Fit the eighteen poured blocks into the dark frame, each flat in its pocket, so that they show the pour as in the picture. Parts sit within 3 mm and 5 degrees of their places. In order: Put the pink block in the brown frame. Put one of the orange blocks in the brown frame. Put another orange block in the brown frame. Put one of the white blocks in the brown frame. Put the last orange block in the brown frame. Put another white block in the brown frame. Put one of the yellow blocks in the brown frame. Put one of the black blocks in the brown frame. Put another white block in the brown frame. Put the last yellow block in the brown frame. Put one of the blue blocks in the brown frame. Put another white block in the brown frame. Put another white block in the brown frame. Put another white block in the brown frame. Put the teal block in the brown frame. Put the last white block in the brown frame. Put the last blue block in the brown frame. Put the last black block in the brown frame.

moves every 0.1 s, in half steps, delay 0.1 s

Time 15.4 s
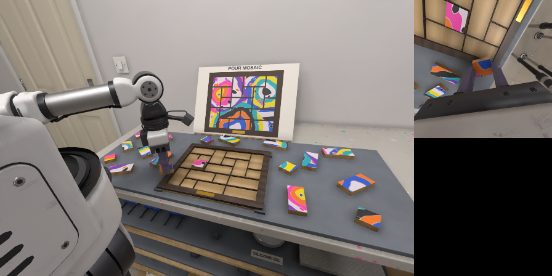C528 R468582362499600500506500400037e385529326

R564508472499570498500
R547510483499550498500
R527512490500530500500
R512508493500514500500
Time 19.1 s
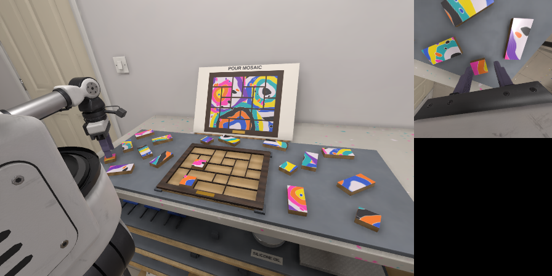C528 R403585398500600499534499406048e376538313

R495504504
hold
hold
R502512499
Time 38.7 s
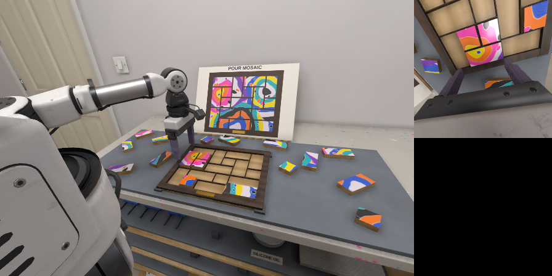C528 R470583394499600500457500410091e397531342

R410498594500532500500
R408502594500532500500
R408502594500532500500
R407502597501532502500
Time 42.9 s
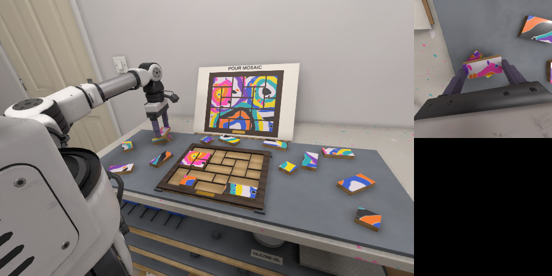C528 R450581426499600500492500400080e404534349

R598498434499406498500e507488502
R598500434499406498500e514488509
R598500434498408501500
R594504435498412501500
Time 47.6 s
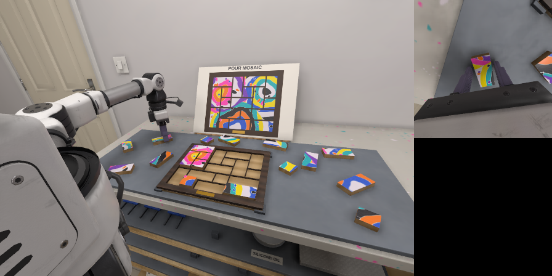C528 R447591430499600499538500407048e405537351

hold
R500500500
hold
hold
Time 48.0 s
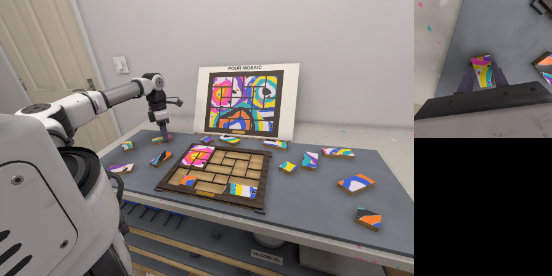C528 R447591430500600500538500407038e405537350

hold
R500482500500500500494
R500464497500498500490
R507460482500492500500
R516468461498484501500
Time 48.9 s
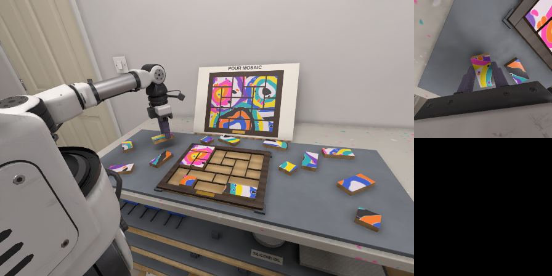C528 R453582415499600501556501417037e399530343

R551498377497450500500
R551500377500452500500
R549504379499454498500
R544506388497456500500e489480476
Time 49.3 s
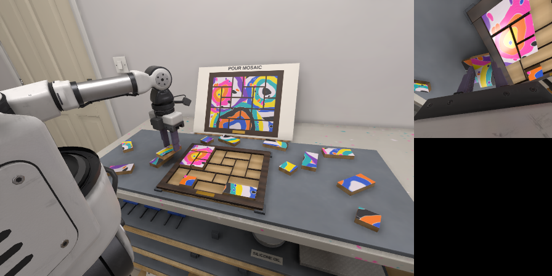C528 R464582389499600501581501442037e392524334

R532510416497466500500e495490486
R522512449499478498500
R511508474
hold
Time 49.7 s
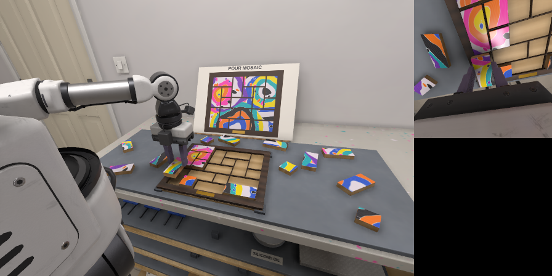C528 R471584370500600500593500464037e390521330

R502500499
hold
R501502502
R501510502500498500500
R500518500
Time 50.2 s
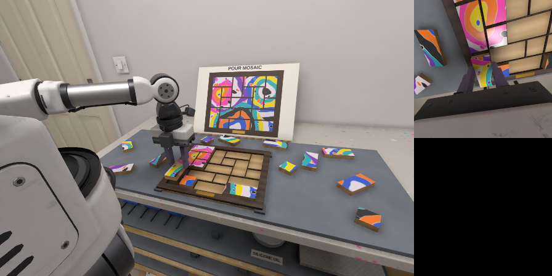C528 R472585369500600499594500465037e390521330

R500522500
R500520500
R500514500
R500510500500500500511
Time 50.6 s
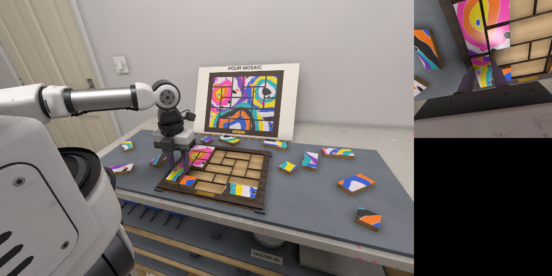C528 R472589369500600499594500466037e390523331

hold
hold
hold
hold
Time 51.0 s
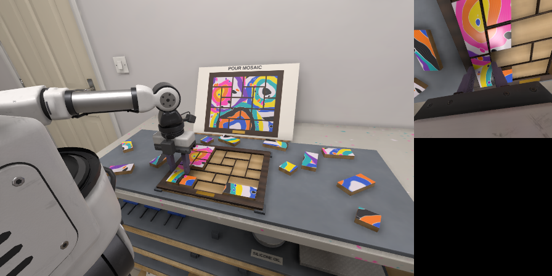C528 R471590369500600499594500466042e390523331

hold
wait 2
R500484500
R497468502
R490468513500502500500
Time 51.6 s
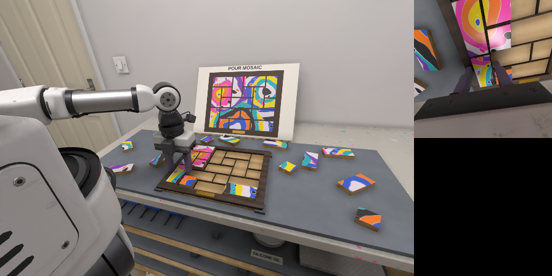C528 R472589369500600499594500466048e390523331

R479478528500508500500
R462488553500514500500
R446496575500520500500
R439504585500524500500
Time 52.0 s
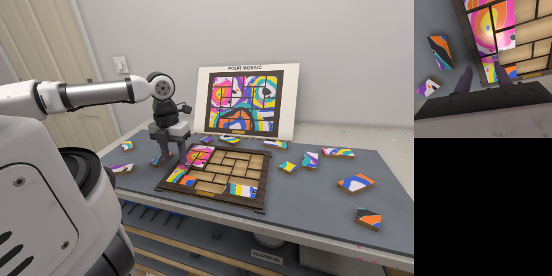C528 R465583378500600499591500459048e389524330

R441510584500522500500
R457516562501516502500
R473518538501510502500
R488512517
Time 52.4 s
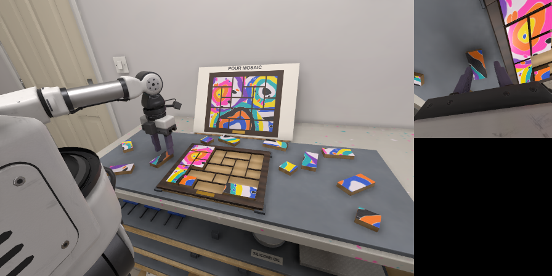C528 R454586393500600499584500446048e389528332

hold
hold
hold
hold
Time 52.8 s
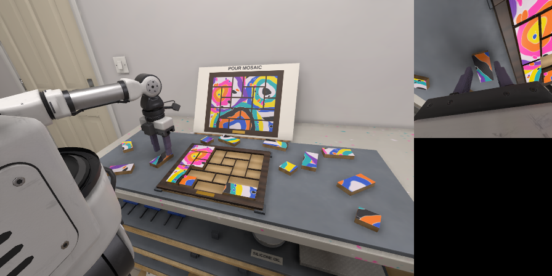C528 R453587395499600499584500445048e389528332

R500512500
R501524502
R501524502
R500516500
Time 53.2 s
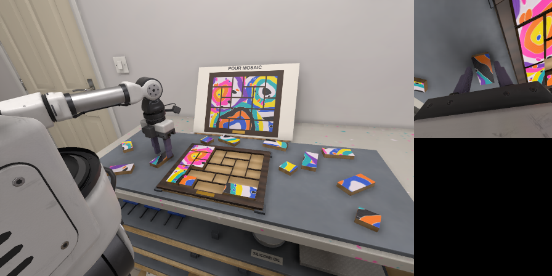C528 R453590395499600499584500446048e389530332

hold
hold
R500500500500500500485
hold
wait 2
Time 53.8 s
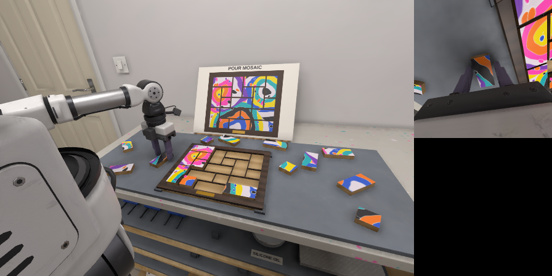C528 R453591395499600499584500446048e388530332

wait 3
R500500500500500500494
hold
hold
R500482500
R502464499500504500490
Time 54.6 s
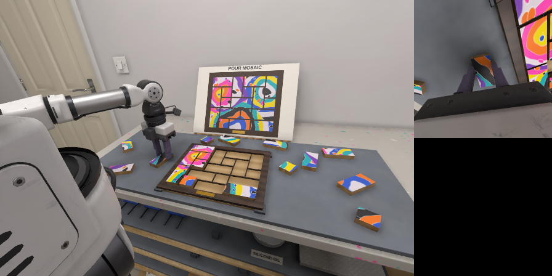C528 R453590395499600499584500445038e389530332

R515460486500518500500
R536466471500536500500
R560474453500560500500
R578484437500580500500
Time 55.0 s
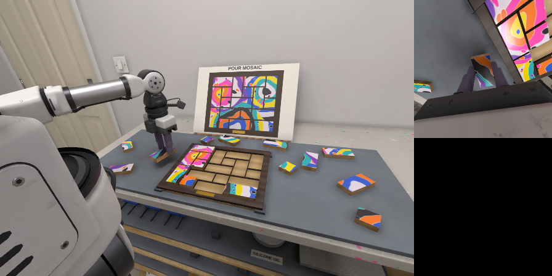C528 R459583390499600500571501430037e389527332

R586494428499590498500
R588500427499592498500
R587504430499592498500
R583508433499588498500
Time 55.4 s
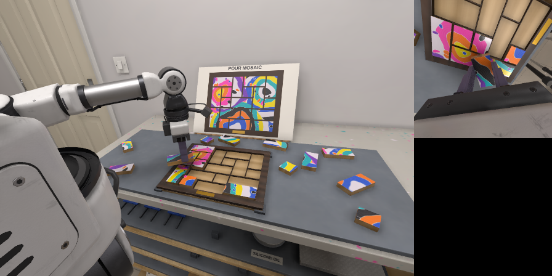C528 R477582375499600500511500401037e394528338

R565512447500568500500
R545512464500546500500
R523508480499524498500
hold
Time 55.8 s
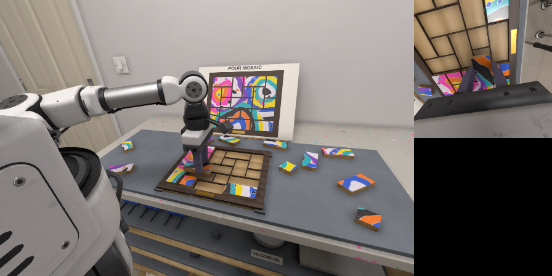C528 R490584365499600500466500406037e402531346

hold
hold
R501510502500498500500
R501518502500496500500
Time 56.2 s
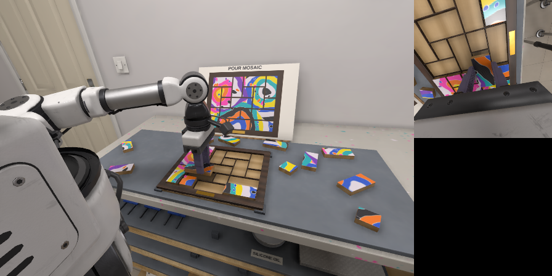C528 R490585364500600500466500406037e402532347

R500520500
R499518498
R500514500
R500510500500500500511
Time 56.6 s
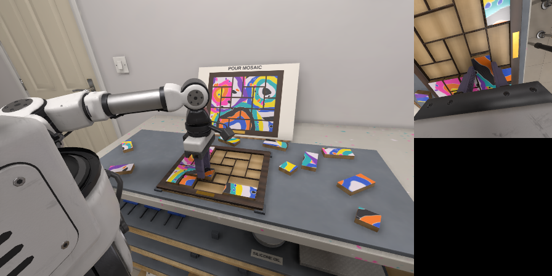C528 R490589364500600500467500406037e402533347

hold
hold
R500500500
hold
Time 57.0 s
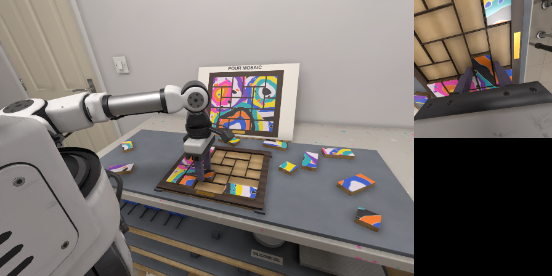C528 R490590364500600500467500406048e402534347

hold
R500484500
R497468502
R479468516500506500500
R456476531500512500500
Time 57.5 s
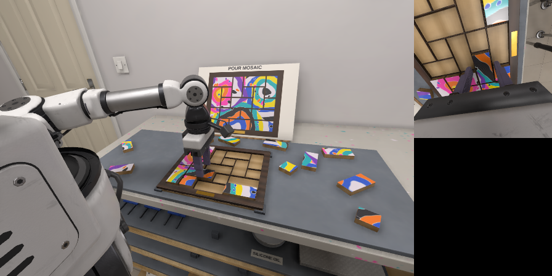C528 R489585366499600500465500406048e401532346

R427486552500520500500
R405492566500526500500
R393498574500530500500
R392500576500530500500
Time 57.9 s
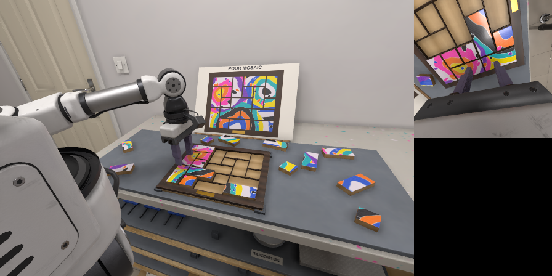C528 R472582377500600500451500413048e393534339

R392502576500530500500
R390502577501530502500
R392502576501530502500
R392502576501530502500e492486486
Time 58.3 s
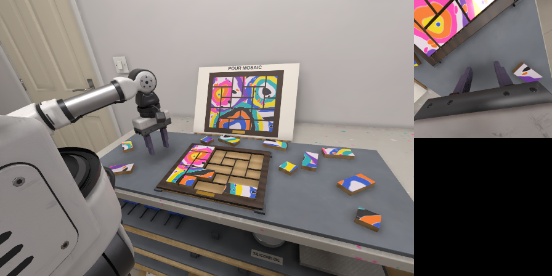C528 R446583396500600500430500428048e385540330

R393502577503532500500e498484494
R391502578503532500500e504496505
R391508578500530500500
R398512574500528500500
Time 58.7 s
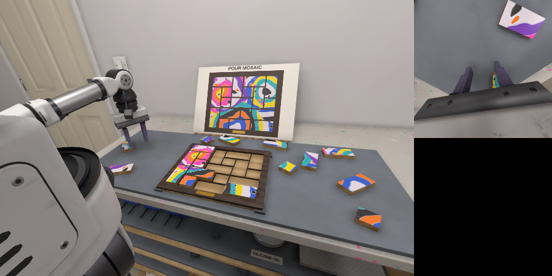C528 R425583410500600500417500444048e385538329

R419516558501522502500
R445518541502516503500
R474512522
R493504508503502500500
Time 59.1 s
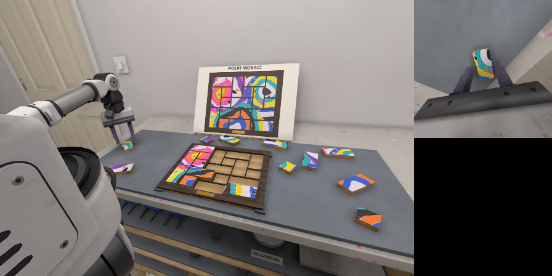C528 R409586421500600500410500457048e388540334

hold
hold
R501512502
R501524502
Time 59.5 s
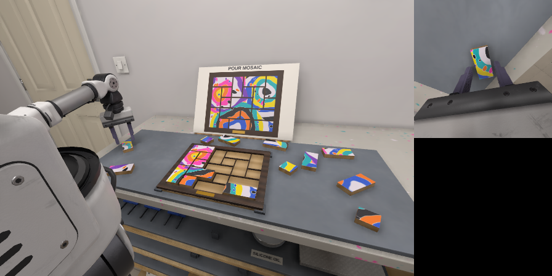C528 R409587422500600501410500457048e388541334

R500524500
R500516500
hold
R500502500
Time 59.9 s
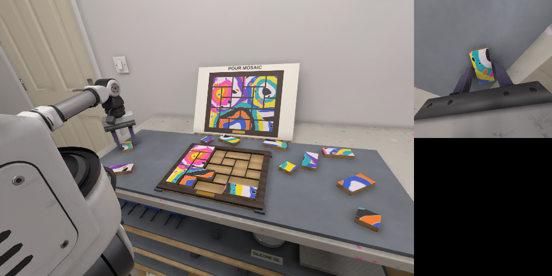C528 R409591422500600501410500457048e387542334

R500500500500500500485
hold
hold
hold
hold
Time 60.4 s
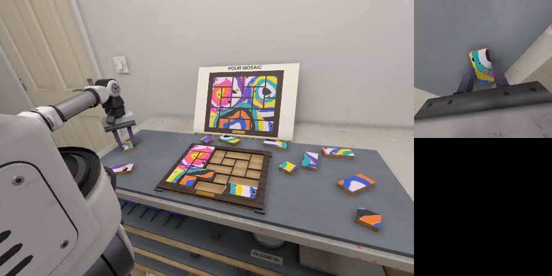C528 R409591422500600501410500457038e387542334

hold
R500500500500500500494
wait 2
R500482500
R502464499500500500490
R514460492500492500500
R534466485498478501500
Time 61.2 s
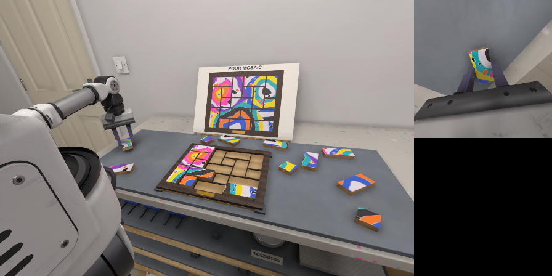C528 R409587422500600501410500457037e388540334

R564478472498460501500
R592486459500444500500
R609492449500434500500
R618496444499428498500
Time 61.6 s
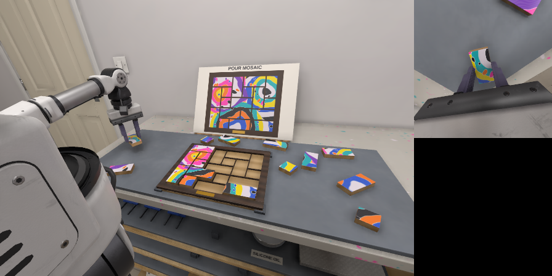C528 R422582416499600501425500434037e387537333

R621500445499426498500
R621500445499424498500
R623498444499424498500
R623498444498426501500
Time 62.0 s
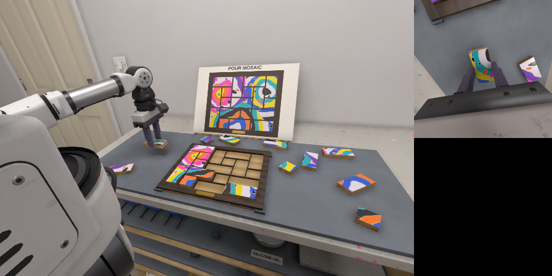C528 R451582402499600501479501402037e391532336

R622500446498426501500
R621500445500426500500
R621500445499424498500
R621500445499424498500
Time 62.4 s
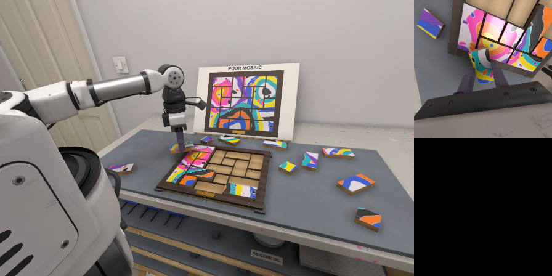C528 R478582390499600500534501406037e402525345

R621500445500426500500
R619500446500426500500e581474545
R613504448500428500500e580506550
R601508455500436500500e577508543
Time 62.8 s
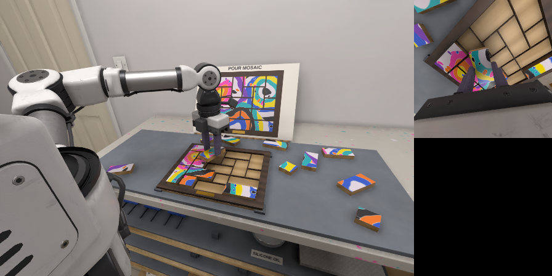C528 R504582378499600500579500438037e419521355

R575512467500454500500e560498527
R546512478500472500500
R520506490500486500500
hold
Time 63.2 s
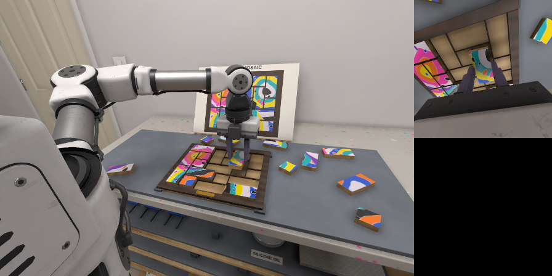C528 R518584372499600499593501463037e429520359

R500500500
hold
R500502500
R498510501
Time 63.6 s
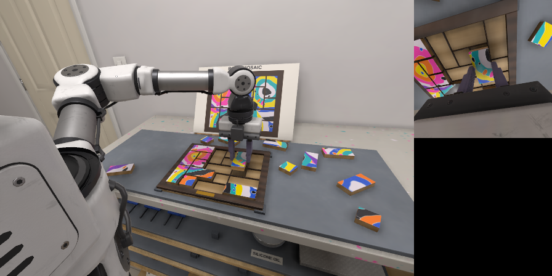C528 R518584371499600499594500465037e429520359

R498518501500498500500
R500520500
R500520500
R500516500
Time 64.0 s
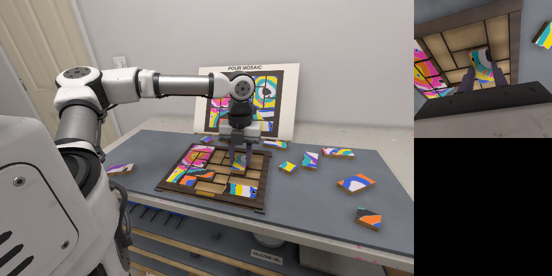C528 R518588371499600499594500466037e429521360

R500510500502500499511
hold
hold
R500502500
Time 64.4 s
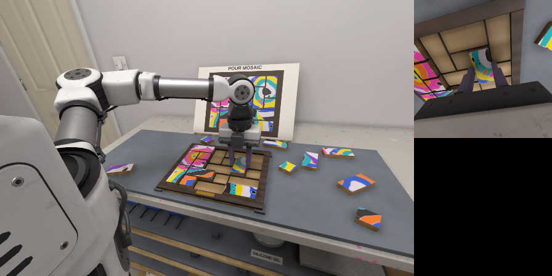C528 R518590371500600500594500466042e429522360

hold
hold
R500484500
R503468500498502501500
R518468497500508500500
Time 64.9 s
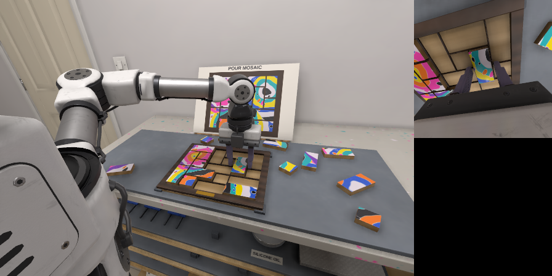C528 R518588371500600500594500466048e429521359

R541480495500520500500
R576488491500536500500
R605494487499550498500
R618504484500554500500
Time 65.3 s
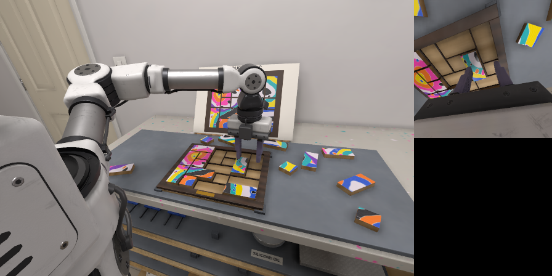C528 R527583370499600500588500452048e438521362

R612512484500552500500
R586516488500542500500
R554516492502526499500
R525512496500512497500
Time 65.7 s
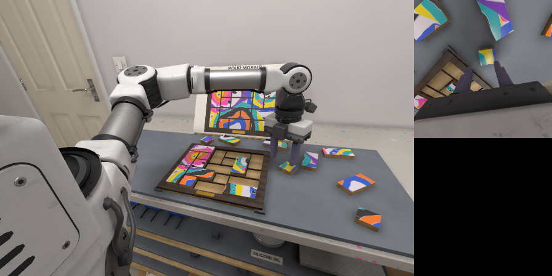C528 R550585367499600499564500423048e461525366

hold
R501500502500500500500
hold
hold
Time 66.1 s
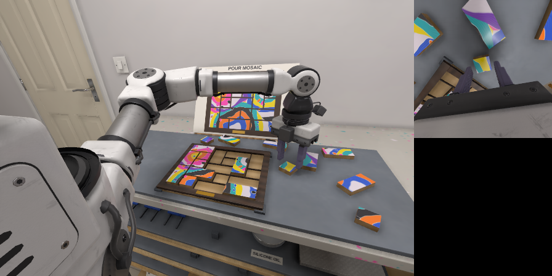C528 R554587366499600500560500420048e464526366

R498512501
R496524501500498500500
R497524500
R500518500
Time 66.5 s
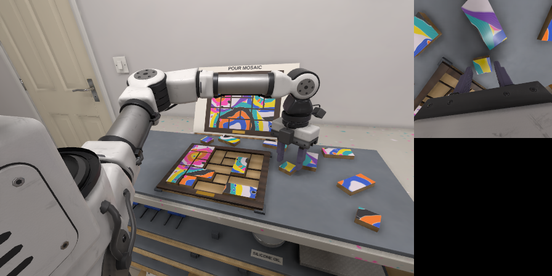C528 R553589367499600500560500420048e463527367

hold
hold
R500500500500500500485
hold
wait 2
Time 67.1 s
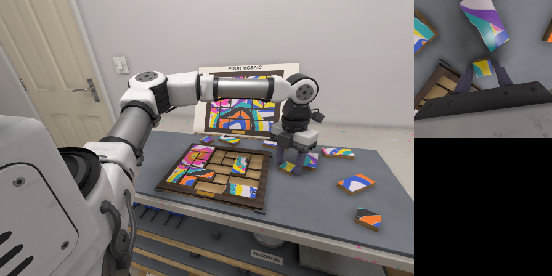C528 R553591367499600499560500420048e463528367

hold
hold
hold
hold
R500482500500500500494
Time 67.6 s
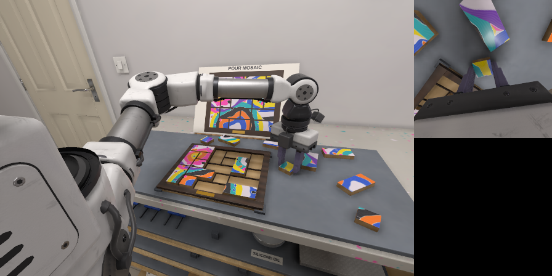C528 R553591367499600499560500420038e463528367

R497464500500502500490
R483458498500518500500
R466464495500538500500
R441476491499562498500
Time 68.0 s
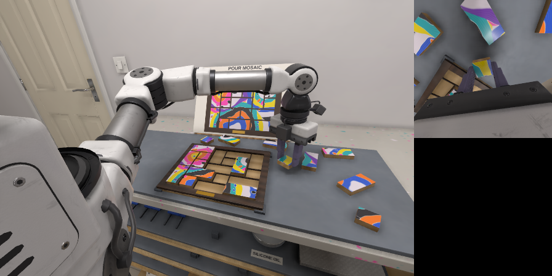C528 R551584366499600500552500415037e462525366

R423486490499580498500
R416496488499588498500
R418504487500588500500
R434512489500570500500e436530495
